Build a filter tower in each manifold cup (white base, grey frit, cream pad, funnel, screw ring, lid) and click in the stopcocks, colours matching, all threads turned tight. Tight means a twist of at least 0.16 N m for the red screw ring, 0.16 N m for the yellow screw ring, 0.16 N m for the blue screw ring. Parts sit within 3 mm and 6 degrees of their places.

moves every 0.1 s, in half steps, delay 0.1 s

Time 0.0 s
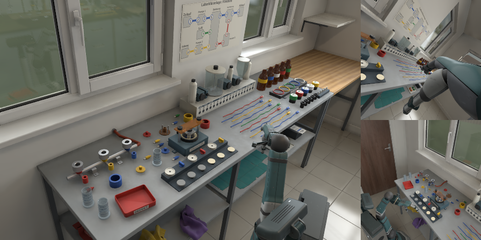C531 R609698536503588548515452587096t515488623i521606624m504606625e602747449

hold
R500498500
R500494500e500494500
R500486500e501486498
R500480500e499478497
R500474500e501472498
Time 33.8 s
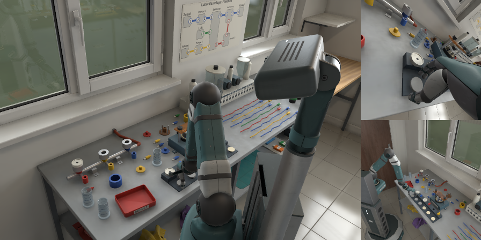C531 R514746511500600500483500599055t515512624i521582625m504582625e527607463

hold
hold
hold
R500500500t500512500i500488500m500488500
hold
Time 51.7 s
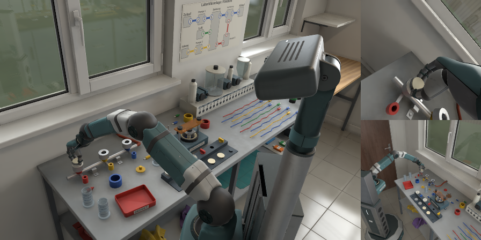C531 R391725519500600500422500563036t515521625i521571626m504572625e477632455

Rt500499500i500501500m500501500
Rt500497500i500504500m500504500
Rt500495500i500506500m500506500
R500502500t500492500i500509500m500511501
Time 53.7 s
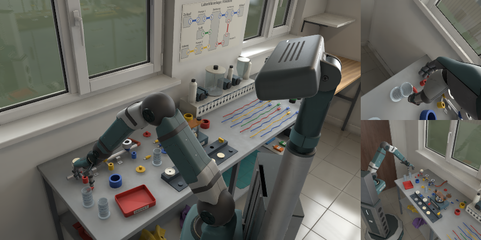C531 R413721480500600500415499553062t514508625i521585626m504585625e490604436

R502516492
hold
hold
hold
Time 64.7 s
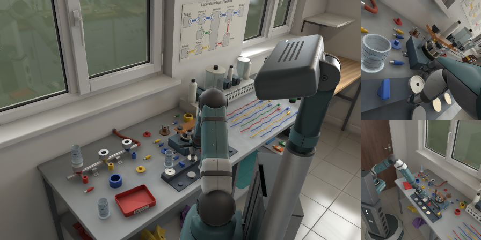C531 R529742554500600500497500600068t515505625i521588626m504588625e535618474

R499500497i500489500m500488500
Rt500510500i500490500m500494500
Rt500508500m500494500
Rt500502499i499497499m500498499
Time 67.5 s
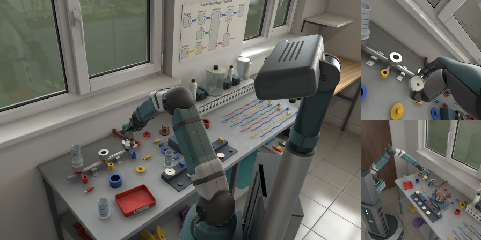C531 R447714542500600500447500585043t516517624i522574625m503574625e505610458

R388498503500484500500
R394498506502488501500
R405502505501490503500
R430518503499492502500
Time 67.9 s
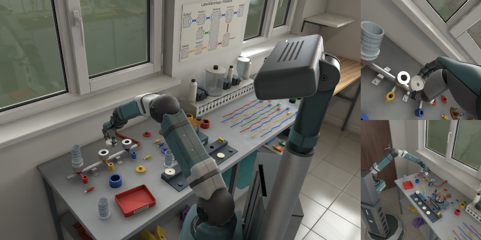C531 R425714543500600500438500579043t516517624i522574625m503574625e495619461

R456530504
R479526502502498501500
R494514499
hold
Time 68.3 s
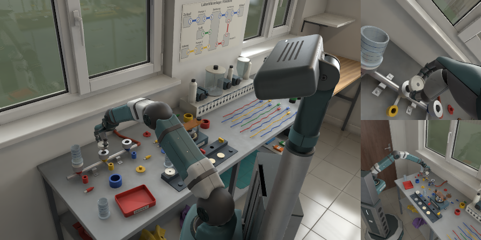C531 R417719543500600500436500577043t516517624i522574625m503574625e489627463

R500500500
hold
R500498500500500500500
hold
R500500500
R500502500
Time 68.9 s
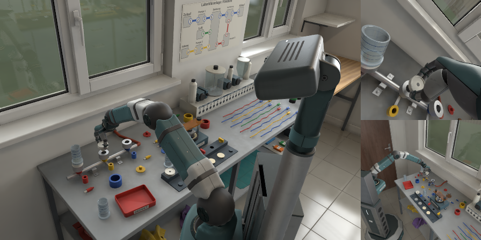C531 R417719543500600500436500577043t516517624i522574625m503574625e489627463

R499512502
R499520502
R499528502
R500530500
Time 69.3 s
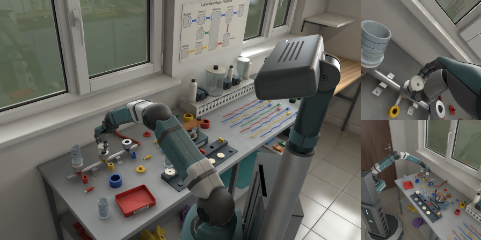C531 R416722544500600500436500577043t516517624i522574625m503574625e488628464

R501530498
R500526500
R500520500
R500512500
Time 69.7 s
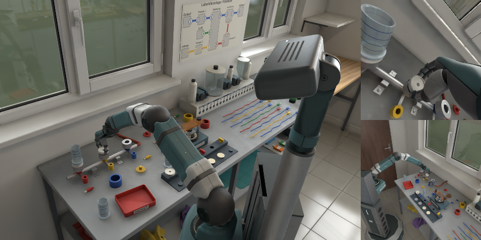C531 R416728544500600500436500577043t516517624i522574625m503574625e487631465

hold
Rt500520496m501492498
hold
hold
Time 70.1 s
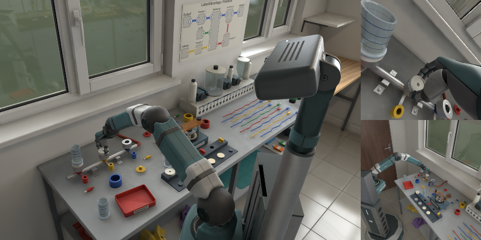C531 R416728544500600500436500577043t515516624i522574625m504574625e487632465

R500500500t500514498i499491499m501494499
Rt500504500i500497500m500498500
Rt501499500i500501500m500501500
R500500500t501497500i500503500m499503500
Rt501495500i500506500m500506500
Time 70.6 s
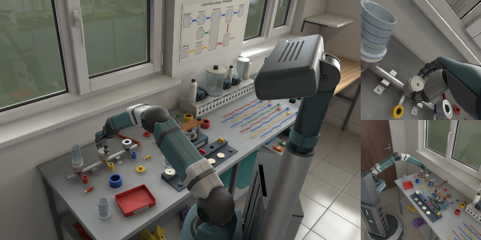C531 R416728544500600500436500577046t515514625i522575625m504575625e487632465

Rt500493500i500510500m500509500
Rt500496500i500507500
hold
R500490500t500503500i499498500m500498500
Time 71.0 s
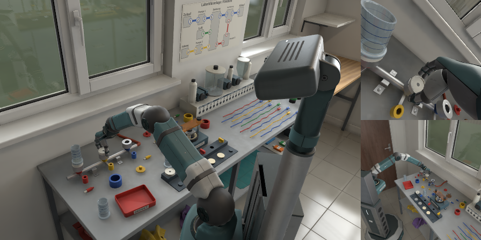C531 R416728544500600500436500577061t515509625i522584625m504584625e487632465

R500470500
R507452499
R522444495500502500500
R545450492500506500500
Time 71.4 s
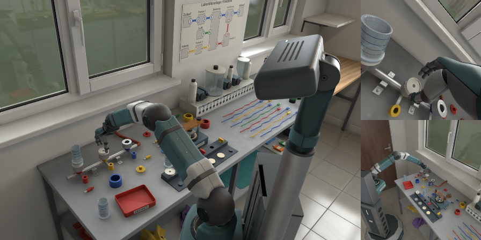C531 R417722543500600500436500577056t515511625i521582626m504582626e488629464

R573472490500508500500
R594494486500510500500
R607508483498512499500
R612512481498514499500
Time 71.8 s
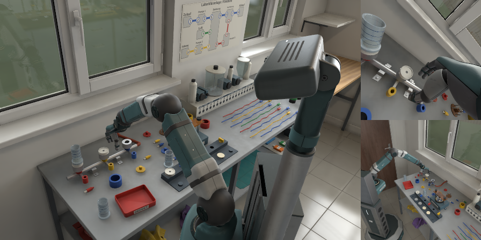C531 R433717541500600501441499581056t515511625i521582626m504582626e496618460

R616514483498516499500
R616512483500516500500
R616512483500516500500
R616514483499516497500
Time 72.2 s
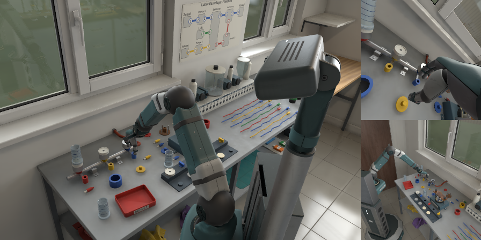C531 R457720537499600501450499587056t515511625i521582626m504582626e506609458

R618514484498518499500
R618514484498520499500
R618516484498520499500
R616520483499520497500
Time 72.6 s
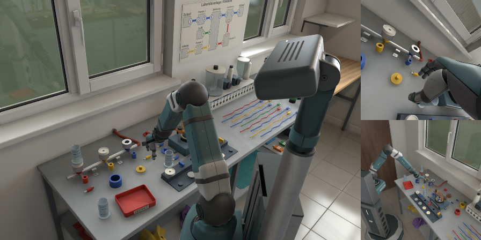C531 R480722533499600500463500593056t515511625i521582626m504582626e515603455

R615526485501522498500
R615528485500522500500
R618530484498524499500
R616528483498524499500
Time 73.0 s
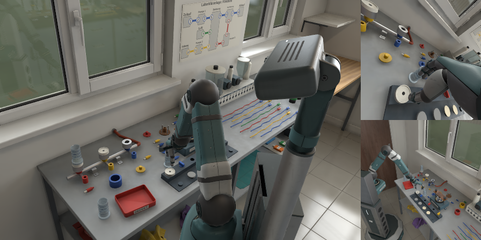C531 R503728530499600500478500597056t515511625i521582626m504582626e524601456

R611528483501524498500
R596532487501520498500
R568540492501514498500
R539542496498508499500
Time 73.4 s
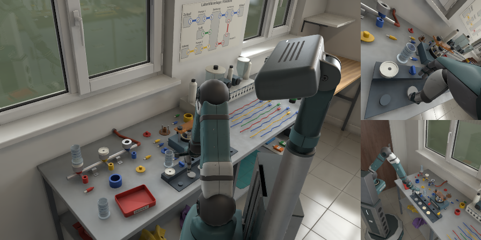C531 R524734527500600500493500600056t515511625i521582626m504582626e532602458

R519530498
R507516499
hold
hold
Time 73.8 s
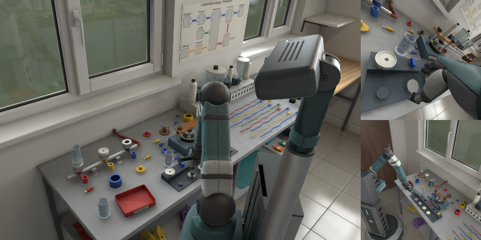C531 R527740526500600499496501600056t515511625i521582626m504582626e534606463

hold
R500510500
R501522498
R500530500
R500530500
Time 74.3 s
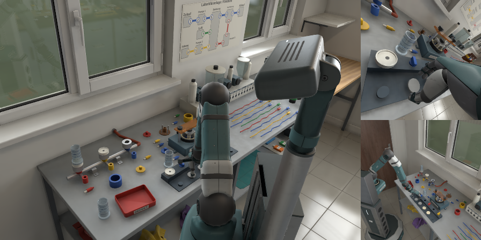C531 R527742526500600499495501600056t515511625i521582626m504582626e534607465

R500522500
R501512498
R500504500
hold
